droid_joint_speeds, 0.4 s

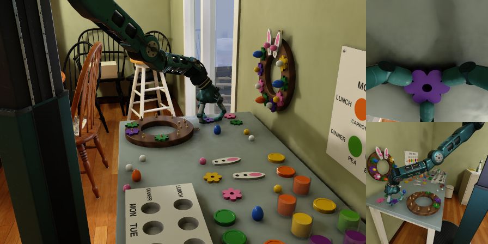R joints -69 41 32 -39 -53 -110, 323 480 -2, 0 0 -100, -95 -30 0, 39, tips 0 -28 136, 24 14 136, -24 14 136. Torso joints 788. Base. Camera 710 -783 521, -34 86 -37, 93 36 -2

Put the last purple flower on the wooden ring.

[-0.01, -0.18, 0.61, 0.17, -0.35, -0.31, 0.84, 0.000, 0.000, 0.000, 0.000, 0.000, 0.000, 0.000, 0.000, 0.000, 0.000, 0.000, 0.000, 0.000]
